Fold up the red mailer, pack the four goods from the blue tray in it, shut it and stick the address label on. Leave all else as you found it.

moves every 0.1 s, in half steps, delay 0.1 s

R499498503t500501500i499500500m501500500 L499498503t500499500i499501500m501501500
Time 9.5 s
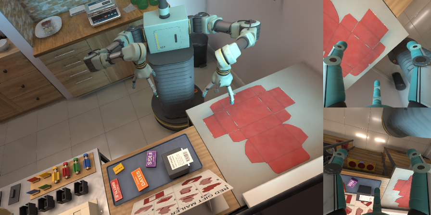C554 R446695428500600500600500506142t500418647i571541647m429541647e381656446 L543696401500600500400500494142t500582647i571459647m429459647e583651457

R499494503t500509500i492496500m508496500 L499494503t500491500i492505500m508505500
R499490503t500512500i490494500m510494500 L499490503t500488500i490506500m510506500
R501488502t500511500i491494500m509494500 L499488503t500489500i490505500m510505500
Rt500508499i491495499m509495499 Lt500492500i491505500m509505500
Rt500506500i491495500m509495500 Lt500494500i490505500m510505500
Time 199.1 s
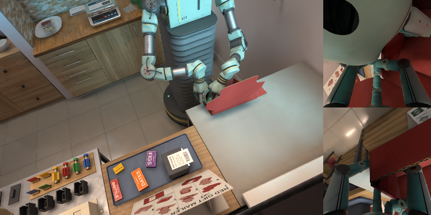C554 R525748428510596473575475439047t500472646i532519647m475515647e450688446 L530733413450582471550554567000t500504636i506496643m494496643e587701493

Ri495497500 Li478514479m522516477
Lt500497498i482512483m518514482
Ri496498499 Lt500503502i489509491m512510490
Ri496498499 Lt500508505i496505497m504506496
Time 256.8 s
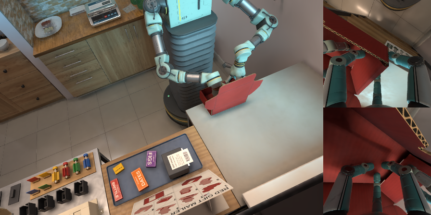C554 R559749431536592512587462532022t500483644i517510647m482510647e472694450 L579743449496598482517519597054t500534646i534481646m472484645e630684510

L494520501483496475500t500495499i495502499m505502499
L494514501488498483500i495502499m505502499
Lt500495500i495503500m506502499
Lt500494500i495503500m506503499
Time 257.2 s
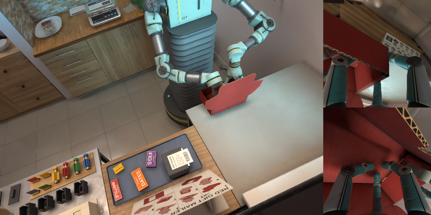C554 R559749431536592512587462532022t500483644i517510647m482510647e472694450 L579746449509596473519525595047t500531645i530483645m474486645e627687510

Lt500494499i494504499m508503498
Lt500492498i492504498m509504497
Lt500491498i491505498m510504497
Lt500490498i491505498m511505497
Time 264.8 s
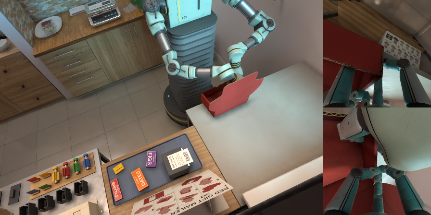C554 R586733434557581513582444485000t500501641i504508646m494508646e487691452 L581746449510595472520526595003t500509642i512492643m494501640e627687511

Rt500518488i469477470
Rt500519488m530478472
hold
Rm530478471 Li478515483m520508485
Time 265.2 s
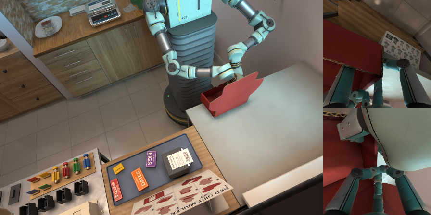C554 R586733434557581513582444485000t500501641i505508646m494508646e487691452 L581746449510595472520526595003t500509642i512492643m494501640e627687511

Ri468476469 Lt500492496i489508494m510504494
Rt500519487i468475469 Lt500501500i499500500m501500500
Rm531477471 Lt500502500i501499500m499499500
Lt500503500i502499500m498499500
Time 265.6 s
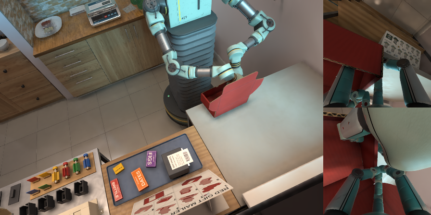C554 R586733434557581513582444485000t500502642i505509647m494508646e487691452 L581746449510595472520526595005t500510643i512491643m493501641e627687511

Lt500503500i503499500m497498500
Lt500510501i510496501m488491503
Lt500513502i512495502m483486505
Lt500512502i509496502m485487505
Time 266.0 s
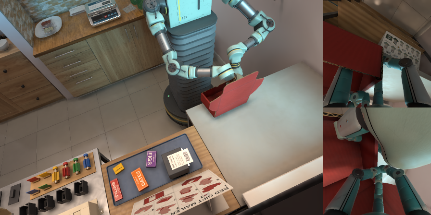C554 R586733434557581513582444485000t500502642i505509647m494509646e487691452 L580747449510596472520525595015t500516643i516489644m489498641e627687511

Lt500507502i504499502m492493503
hold
Lt500502501i500500501
Lm500499501
L503498501
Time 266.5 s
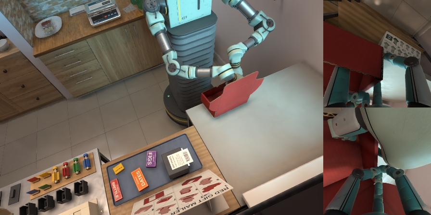C554 R586733434557581513582444485000t500502642i505509647m494509646e487691452 L580747449510596472520525595041t500528646i525485646m475486646e627687511

hold
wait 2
L503498501
hold
hold
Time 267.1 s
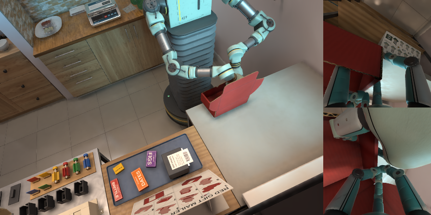C554 R586733434557581513582444485000t500502642i505509647m494509646e487691452 L581747449510596472520525595041t500529646i525485647m475485647e628687511

hold
hold
L500500500
hold
L502502499
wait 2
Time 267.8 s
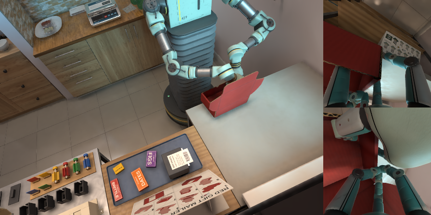C554 R586733434557581513582444485000t500502642i505509647m494509646e487691452 L581747449510596472520525595041t500529646i525485647m475485647e628687511

hold
R496520500
R496508500
R495494498
R493480499
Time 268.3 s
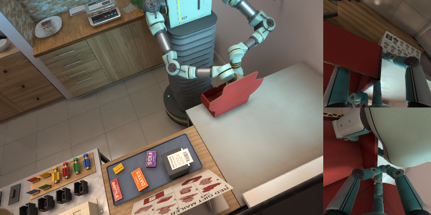C554 R586733433557581513582445485000t500502642i505509647m494508647e487691452 L581747449510596472520525595041t500529646i525485647m475485647e628687511

R487468499t500520486
R467454499e474492485
R444442496t500522484
R423438494
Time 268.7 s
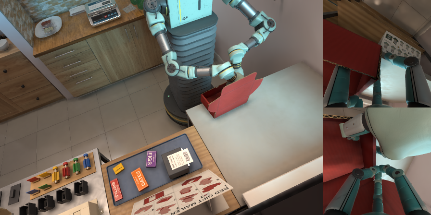C554 R583729433556582513583446485000t500499644i505507647m494507647e485690450 L582748449510596472520525595041t500529646i525485647m475485647e628687512

R414438492
R414440492
R420444491t500520485i470478472m529481474
R441458495t500514490i477482481m522485482
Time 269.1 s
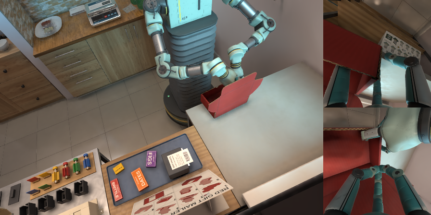C554 R571719431556582513583446485000t500499644i505507647m494507647e474688446 L581747449510596472520525595041t500529646i525485647m475485647e628687512

Rt500507494i484487488m514489489 L499498503
Rt500501499i492492495m506494496
Rt500499500i496496497m502498498
hold
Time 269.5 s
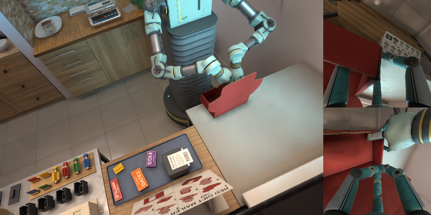C554 R565716431556582513583446485000t500496645i506506648m492506647e467686444 L581748449510596472520525595041t500529646i525485647m475485647e628687512

R498498501t500500499
R496500500498498501500i496497497 L498496501
R489504494485486505500t500492501i503501500m497502500 L496484502
R481510486467470510500t500478502i517509501m484509501 L496470500
R474516481451454517500t500472501i525514500m477514501 L496452500
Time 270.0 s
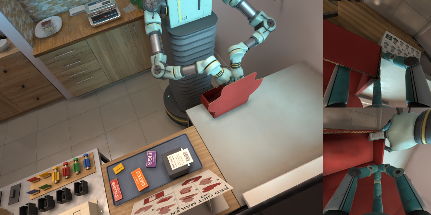C554 R564716430555583512584446490004t500491645i507507647m491507646e467685444 L581747449510596472520525595041t500529646i525485647m475485647e628687512

R470522476440444522500t500475500i523512500m479512500 L496440500
R466524473433438522500 L498430501
R464526472430436524500t500494500i506502499m495502499 L498426501
R462526473430434524500t500499500 L498422501
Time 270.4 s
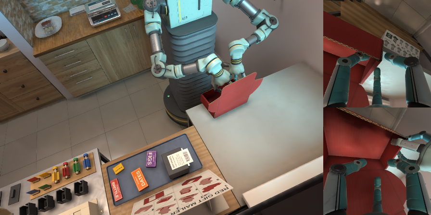C554 R561719426545589502586456524056t500464646i530519647m470519647e467683442 L581740449510596472520525595041t500529646i525485647m475485647e629683509

R462528473430436524500e488512507 L496422502
R466536471435440522500t500501500 L496422502
R471548473443448520500i500499500 L497426503e508458479
R481560476458462514500i499499500m500499500 L499446503
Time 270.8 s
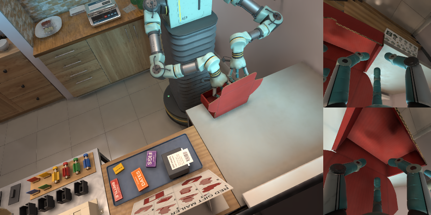C554 R554725421536591479572487568059t500463646i532519647m468519647e465684443 L581726449510596472520526595041t500529646i525485647m475485647e632676506

R491568480474476509500t500501501 L499468503
R499574483
R504574485t500501500
R506570484m501500500 L498496501
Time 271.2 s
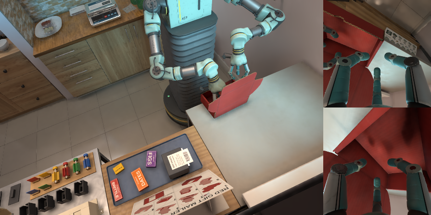C554 R553736417534589471563501578057t500464647i531518647m468518647e463689446 L581721449510596472520525595041t500529646i525485647m475485647e633672504

R508562483 L501496502
R510542478497498499500 L512496508501500502500
R516522471496496500500 L529496516503500501500
R523506464491488504500 L543494525
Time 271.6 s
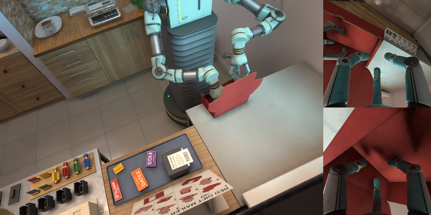C554 R554745414534589471562502578056t500464646i531518647m469518647e466693449 L582721449510596472520525595041t500529646i525485647m475485647e633672505

R533498460485478506500 L554494529505500502500
R538494457480472509500 L559494531
R543494457477468508500 L562492532505500502500
R543492459476466506500 L562492532505500502500
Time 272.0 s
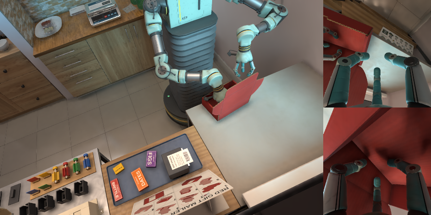C554 R560746407535588468553510584055t500464646i530518646m469518647e471691448 L590721453509596475519523595041t500529646i525485647m475485647e638670511

R545492463476466506500 L562492532
R546492465476464504500 L562492532505500502500
R549492468475464502500 L562494532
R550494470475464502500 L559494531505500502500
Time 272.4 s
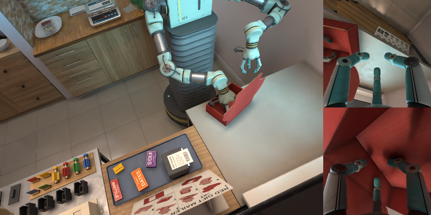C554 R567745401538585464536522591056t500464646i531518647m469518647e478687446 L600720458508597477519521596041t500529646i525485647m475485647e644667520

R553492472476464500500 L555494531
R554494474476464500500 L548494525504500500500
R551494478476466500500 L540494522
R537494484482474499500 L526494515
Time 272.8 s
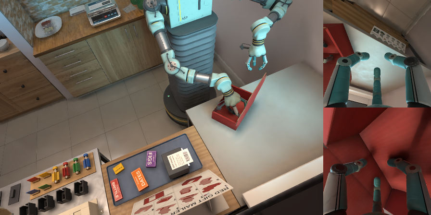C554 R576745396545581462518534592056t500464646i531518647m469518647e484685446 L609720462507598479519519596041t500529646i525485647m475485647e648664529

hold
hold
hold
hold
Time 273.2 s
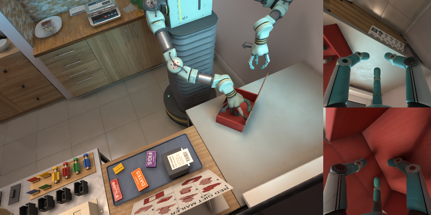C554 R580744394548578461510539591056t500464646i531518647m469518647e488683447 L612719463507598480519518596041t500529646i525485647m475485647e649663532

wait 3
L496496502
R497496503 L494494502
hold
hold
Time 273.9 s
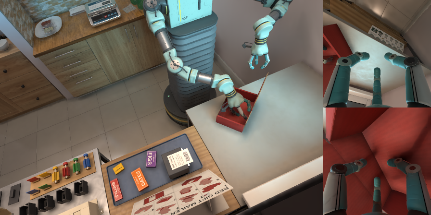C554 R580744395549578461510539591056t500464646i531518647m469518647e488683447 L612719464507598480519518596041t500529646i525485647m475485647e649663532

R497498503
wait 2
R477478512502504499500t500494500i505503500m495502500
R456458519504510500500
R427426523512526502500i504502500m496502500
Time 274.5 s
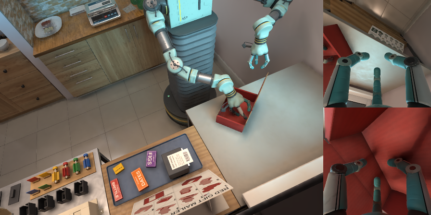C554 R580744395548578461510539591058t500463646i532519647m468519647e487684447 L611719464507598480519518596041t500529646i525485647m475485647e649663532

R406402524520540502500
R388388523525552502500
R377388523528556503500
R374410526525550502500
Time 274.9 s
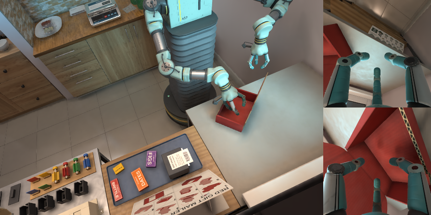C554 R567732398541582460526532591066t500459646i535521647m465520646e475682442 L611719464507598480519518596041t500529646i525485647m475485647e649663531

R375438528521542504500
R375470533517532504500
R374490535514528503500
R363502540514526503500
